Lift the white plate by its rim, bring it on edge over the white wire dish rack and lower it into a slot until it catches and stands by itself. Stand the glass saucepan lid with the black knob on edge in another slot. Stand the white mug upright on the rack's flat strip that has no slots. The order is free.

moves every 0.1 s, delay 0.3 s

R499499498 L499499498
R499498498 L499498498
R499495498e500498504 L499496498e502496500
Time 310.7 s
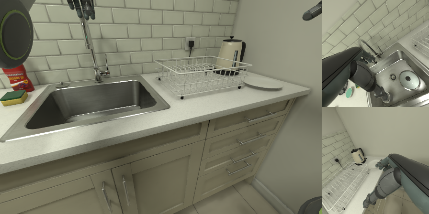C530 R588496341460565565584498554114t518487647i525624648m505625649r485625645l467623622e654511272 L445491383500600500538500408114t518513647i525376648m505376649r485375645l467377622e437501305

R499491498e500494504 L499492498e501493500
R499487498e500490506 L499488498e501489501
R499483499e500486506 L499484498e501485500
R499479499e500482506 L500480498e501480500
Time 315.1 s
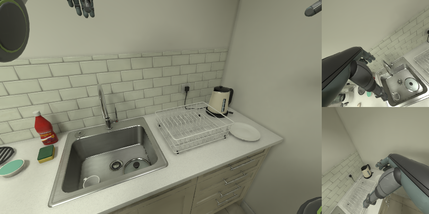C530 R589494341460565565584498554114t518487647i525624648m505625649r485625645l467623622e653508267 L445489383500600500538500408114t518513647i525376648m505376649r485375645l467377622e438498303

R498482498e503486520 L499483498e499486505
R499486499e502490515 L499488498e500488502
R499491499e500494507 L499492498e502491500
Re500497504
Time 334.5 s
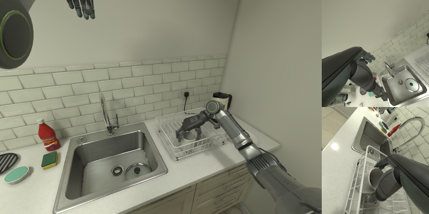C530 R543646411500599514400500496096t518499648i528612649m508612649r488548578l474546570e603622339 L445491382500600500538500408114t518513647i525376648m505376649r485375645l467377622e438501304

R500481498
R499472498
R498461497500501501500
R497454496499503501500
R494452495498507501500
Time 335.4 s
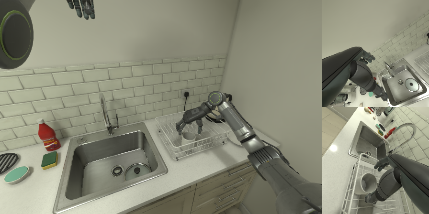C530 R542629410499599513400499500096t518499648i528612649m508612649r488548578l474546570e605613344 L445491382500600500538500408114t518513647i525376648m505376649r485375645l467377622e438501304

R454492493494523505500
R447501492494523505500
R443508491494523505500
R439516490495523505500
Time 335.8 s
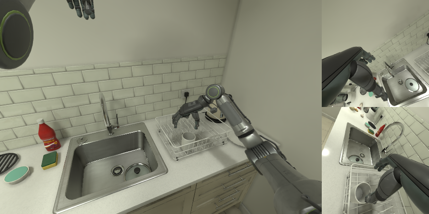C530 R533620408497600507402496521096t518499648i528612649m508612649r488548578l474546570e599614346 L445491382500600500538500408114t518513647i525376648m505376649r485375645l467377622e438501304

R438521489495523505500
R438527489495523505500
R439531489495522505500
R441536489495522505500
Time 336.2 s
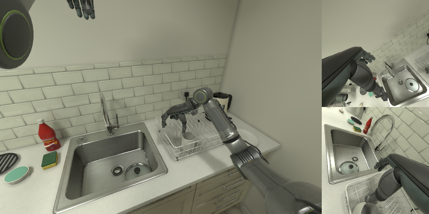C530 R514624406493600501412493547096t518499648i528612649m508612649r488548578l474546570e582624345 L445491382500600500538500408114t518513647i525376648m505376649r485375645l467377622e438501304

R443540488495522504500
R446544489495523504500
R449547489495523504500
R455552490495523504500
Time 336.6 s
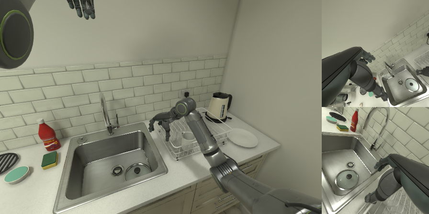C530 R494634402487599497427492568096t518499648i528612649m508612649r488548578l474546570e561637337 L445491382500600500538500408114t518513647i525376648m505376649r485375645l467377622e438501304

R460556491495523504500
R467560493495522504500
R472563494495522504500
R479564496496520504500
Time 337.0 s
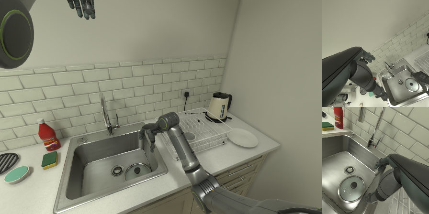C530 R478650399481598494448495585096t518499648i528612649m508612649r488548578l474546570e543647323 L445491382500600500538500408114t518513647i525376648m505376649r485375645l467377622e439501304

R485562497497517503500
R490555497498512502500
R493546498499507501500
R496534498
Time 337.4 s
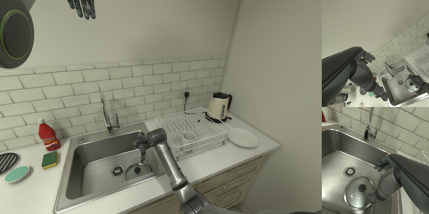C530 R468670398475597493470499596096t518499648i528612649m508612649r488548578l474546570e534653310 L446491382500600500538500408114t518513647i525376648m505376649r485375645l467377622e439501304

R498522498
R500511498
R500505498
hold
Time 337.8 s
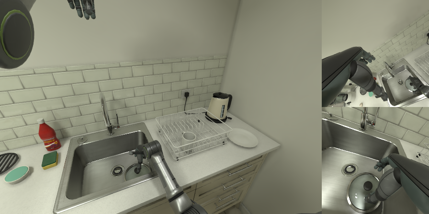C530 R466685398473596493478501598096t518499648i528612649m508612649r488548578l474546570e532655306 L446491382500600500538500408114t518513647i525376648m505376649r485375645l467377622e439501304

R500500499
hold
hold
hold
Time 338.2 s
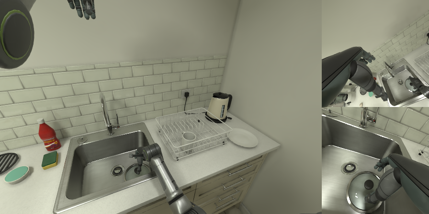C530 R466687398473596494478500598096t518499648i528612649m508612649r488548578l474546570e532655305 L446491382500600500538500408114t518513647i525376648m505376649r485375645l467377622e439501304

hold
R501499500
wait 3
R499502499t500501500i500499500m500498500
R499505498t500504500i500495500m500495500
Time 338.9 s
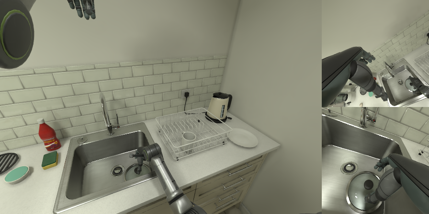C530 R466687398473596494478500598096t518499648i528612649m508612649r488548578l474546570e532655305 L446491382500600500538500408114t518513647i525376648m505376649r485375645l467377622e439501304

R498512498t500508500i500492500m500492500
R498517497t500510500i500490500m500490500
R497521497t500511500i500490500m500489500
R497522497t500509500i500495500m500495500
R497519498t500503500i500495500m500496500
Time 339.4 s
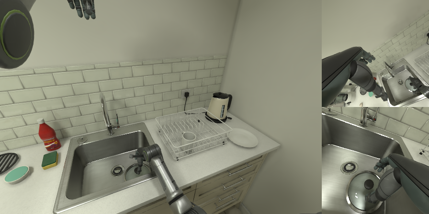C530 R466689398473596494478500598083t518505648i528606649m508605649r488548578l474546570e532655305 L446491382500600500538500408114t518513647i525376648m505376649r485375645l467377622e439501304

R497516498t500502500
R498511498t500502500i500498500m500498500
R499506498501501500500t501511499i500495500m500494499r500501498l500500498
Rt500501500i501500500m500499500r500500501l500500501
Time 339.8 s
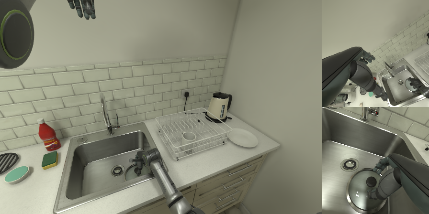C530 R465697397473596494478500598066t518514648i528597649m508597649r488548578l474546570e532656304 L446491382500600500538500408114t518513647i525376648m505376649r485375645l467377622e439501304

R500500499m500501500r500500501
Ri500502500l501500501
hold
hold
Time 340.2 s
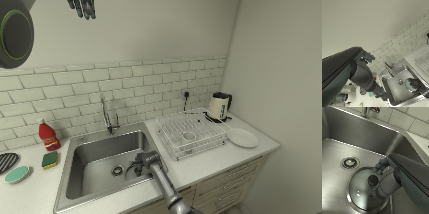C530 R464699397473596494479500598058t518519648i528594649m508594649r488548578l474546570e532656303 L446491382500600500538500408114t518513647i525376648m505376649r485375645l467377622e439501304

Rt500504500i500496500m500496500
Rt500506500i500495500m500495500
Ri500495500m500495500
Rt500504500i500495500m500495500
Rt500504500i500495500m500495500
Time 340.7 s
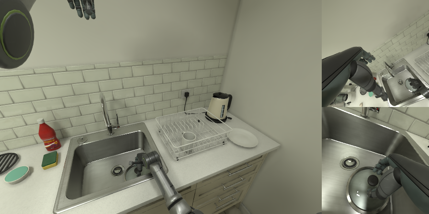C530 R464699397473596495479500598056t518519648i528592649m508592649r488548579l475546571e532656303 L446491382500600500538500408114t518513647i525376648m505376649r485375645l467377622e439501304

Rt500504500i500495500m500495500
Rt500504500i500495500m500495500
Rt500505500i500495500m500495500
Rt500505500i500495500m500495500
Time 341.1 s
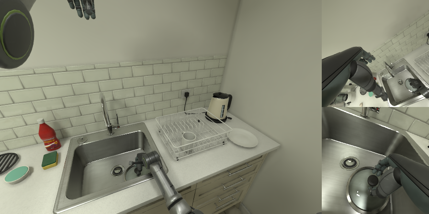C530 R464699397473596495479500598045t518524648i528586649m508586649r488548579l475546571e532656303 L446491382500600500538500408114t518513647i525376648m505376649r485375645l467377622e439501304

Rt500500499i500494500m500495500
Ri500499500m500495500
Rt500507499i500496499m500498499
Rt502523495i499491497m500494497r500500497l500501498
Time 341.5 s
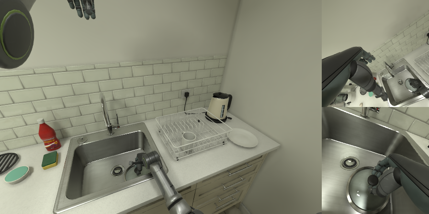C530 R464699397473596495479500598036t518527648i528581650m508580649r488548579l475546571e532656303 L446491382500600500538500408114t518513647i525376648m505376649r485375645l467377622e439501305

Rt503535490i498485496m499488495r500500496l501500497
R499497499i498485496m499487495l501500497
R499495499t503532490i498484495m499486494r500500496l501501497
R499488499i497483495m500485494l501500497
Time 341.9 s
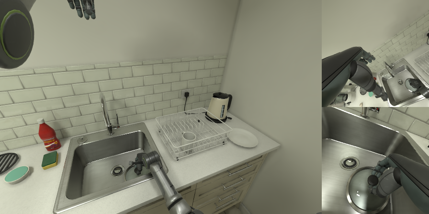C530 R464699397473596495479500598033t518529648i529580649m507579649r488548576l475547569e532656303 L446491382500600500538500408114t518513647i525376648m505376649r485375645l467377622e439501304

R497477499t504534489i497482495m500484494r500500497l500500497
R494464499t504535488i497481494m500484493r500501497l500500497
R490451498i498482494r500501497
R487442499500500499500r500501497l500501497
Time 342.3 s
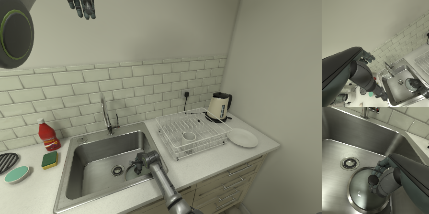C530 R464697397473596495479500598032t518530648i528579649m507579649r488548572l475547565e532656303 L446491382500600500538500408114t518513647i525376648m505376649r485375645l467377622e439501304

R485435500500499497500
R485430502501499494500r499501498
R486427504503499490500r499501498l500501499
R488426506504499486500
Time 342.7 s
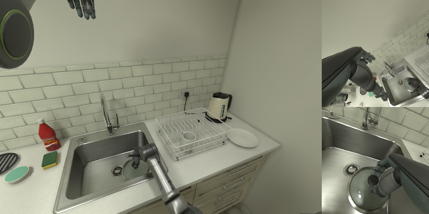C530 R461680397474596495479500598031t517530648i529579649m508579649r489549569l475548562e527653306 L446491382500600500538500408114t518513647i525376648m505376649r485375645l467377622e439501304

R491426508505498483500t505535487r500502499l500501499
R495427510506498480500
R500428512506498479500
R504431513506498477500
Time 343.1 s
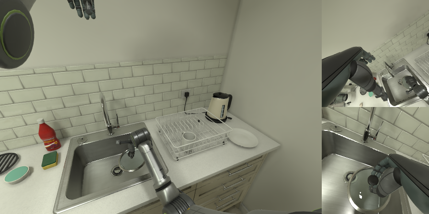C530 R457657400486599498478498598031t517530648i529579649m508579649r488550567l474549561e517644314 L446491382500600500538500408114t518513647i525376648m505376649r485375645l467377622e439501304

R509433514507498477500
R514437514507498476500
R518440514507498476500
R522444514507498476500
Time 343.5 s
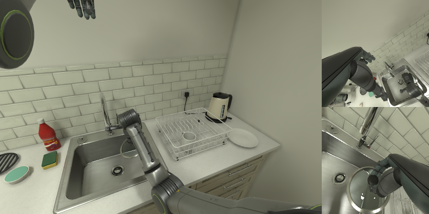C530 R459635404510599506475497597031t518530648i529579649m508579649r488551567l474549560e508630324 L446491382500600500538500408114t518513647i525376648m505376649r485375645l467377622e439501304

R525449514507498476500
R528454514507498476500
R531460513507498476500
R533466513508498476500
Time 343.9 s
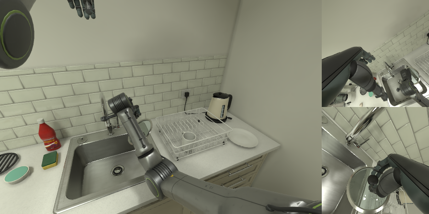C530 R467617410536592514472496596031t518530648i529579649m508579649r488551567l474549560e503619331 L446491382500600500538500408114t518513647i525376648m505376649r485375645l467377622e439501304

R535472513508498476500
R536479514508498476500
R538486516507498476500
R539496518507498476500
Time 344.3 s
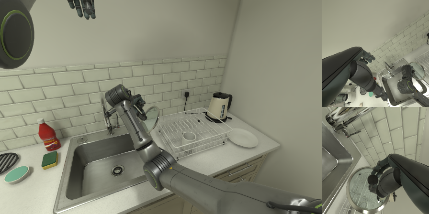C530 R478605415558578522469496595031t519530648i529579649m508579649r488551567l474549560e503615334 L446491382500600500538500408114t518513647i525376648m505376649r485375645l467377622e439501304

R540505520507498476500
R540515523507498476500
R540524526507498477500
R537531527507498478500
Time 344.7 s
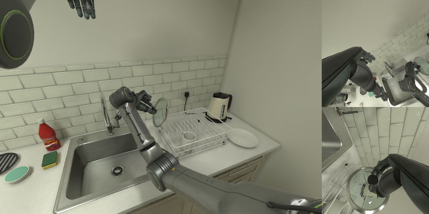C530 R492602422576558529466498594031t519530648i529579649m508579649r488551567l474549560e507619334 L446491382500600500538500408114t518513647i525376648m505376649r485375645l467377622e439501304

R533535526506498481500
R526532522505498484500
R519525517504498489500
R511516510503499493500
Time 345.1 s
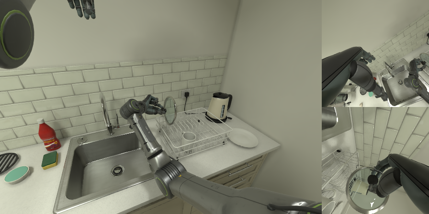C530 R505610432587536534464499593031t519530648i529580649m508579649r488551567l474549560e514627331 L446491382500600500538500408114t518513647i525376648m505376649r485375645l467377622e439501304

hold
hold
R500499499
hold
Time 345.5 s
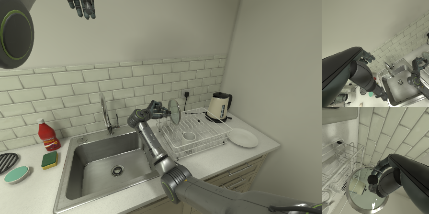C530 R510617437590526536463500593031t519530648i529580649m508579649r488551567l474549560e519631330 L446491382500600500538500408114t518513647i525376648m505376649r485375645l467377622e439501304

hold
R499500498500499501500
R498502498499499502500
R498506498499499504500t503534488i496481494m499483493
R498511498499499504500
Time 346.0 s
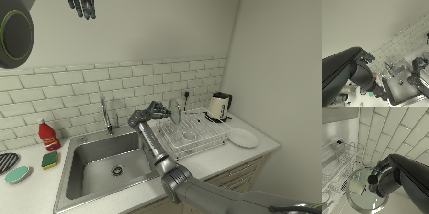C530 R510617437590526536463500593031t519530648i529580649m508579649r488551567l474549560e519631330 L446491382500600500538500408114t518513647i525376648m505376649r485375645l467377622e439501304

R499516498499499503500
R499520498
R500522499
R501524499
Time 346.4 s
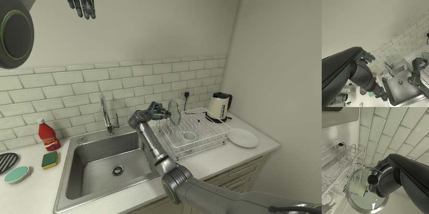C530 R509620437588530537462499592031t519530648i528580649m507579649r488551567l474549560e520632330 L446491382500600500538500408114t518513647i525376648m505376649r485375645l467377622e439501304

R502524499
R502523499
R501519498
R501514498t501534488
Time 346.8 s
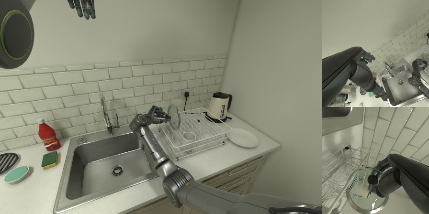C530 R510628437588531537461500592031t519530648i528580649m507579649r488551567l474549560e521635328 L446491382500600500538500408114t518513647i525376648m505376649r485375645l467377622e439501304

R500510498
R501506499
hold
hold
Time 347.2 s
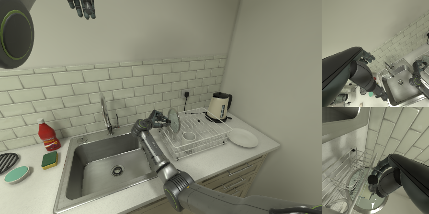C530 R510635437588531537461500592031t519530648i528580649m507579649r488551567l474549560e521636326 L446491382500600500538500408114t518513647i525376648m505376649r485375645l467377622e439501304

hold
R501504499t502526492i498486496m500487495
Rt501509498i499495499m500496498
Rt501500500i500501500m500501500
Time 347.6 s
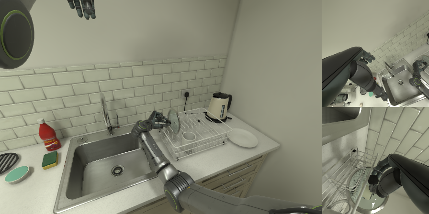C530 R510635438588531537461499592031t518530648i528580649m507579649r488551567l474549560e521636327 L446491382500600500538500408114t518513647i525376648m505376649r485375645l467377622e439501305

Rt501500500
R501503498t501500500i500501500m500501500
Rt501500500i500501500
Rt501498500i500503500m500502500
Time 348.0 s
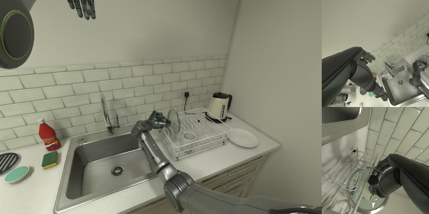C530 R510636438588531537461499592036t517528648i528581649m506581649r488551567l474549560e521636327 L446491382500600500538500408114t518513647i525376648m505376649r485375645l467377622e439501305

Rt501495499i500507500m501506499r500499502l501498502
Rt500492499i500509500m501510499r500496504l500499504
Rt500492500i500509500m501510500r500498507l501498507
Rt500496500i500505500m500506500r500499504
